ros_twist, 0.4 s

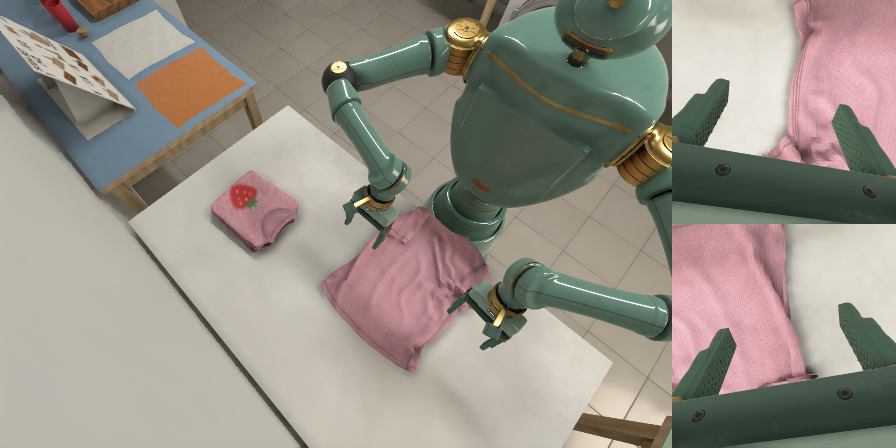R 529 -136 157, 34 0 -94, 0 -100 0, 90. L 533 201 164, 35 -1 -93, -14 -99 -4, 90. Base. Camera 807 65 948, -28 -31 -91, -70 71 -2

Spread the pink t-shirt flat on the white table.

right_twist: {linear: {x: -0.001, y: -0.002, z: -0.081}, angular: {x: 0.00, y: 0.00, z: 0.00}}
right_gripper: {position: 0.090}
left_twist: {linear: {x: 0.000, y: 0.001, z: -0.083}, angular: {x: 0.00, y: 0.00, z: 0.00}}
left_gripper: {position: 0.090}
cmd_vel: {linear: {x: 0.000, y: 0.000}, angular: {z: 0.000}}
